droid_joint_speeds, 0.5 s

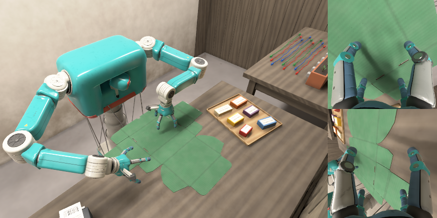R joints 66 64 -62 90 125 -62 153, 505 -197 866, -3 70 -71, -59 -58 -55, 126, tips 0 -73 123, 72 0 124, 0 72 123, -72 0 123. L joints 75 38 -65 112 -95 99 -83, 376 107 828, -7 5 -100, -98 -17 6, 115, tips 0 65 124, 63 0 124, 0 -63 124, -63 0 124. Torso joints 347. Base. Camera 992 -467 1676, -55 50 -67, 69 73 -2

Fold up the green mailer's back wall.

[-0.36, -0.06, 0.29, -0.13, 0.39, 0.46, 0.00, 0.00, 0.000, 0.000, 0.000, 0.000, 0.000, 0.000, 0.000, 0.000, 0.000, 0.000, 0.000, 0.000, 0.18, -0.40, -0.13, -0.17, -0.11, -0.11, -1.14, 0.14, 0.000, -0.012, 0.001, -0.011, 0.000, 0.002, 0.000, 0.011, 0.002, 0.011, 0.000, 0.002, 0.000, 0.000, 0.000, 0.000]
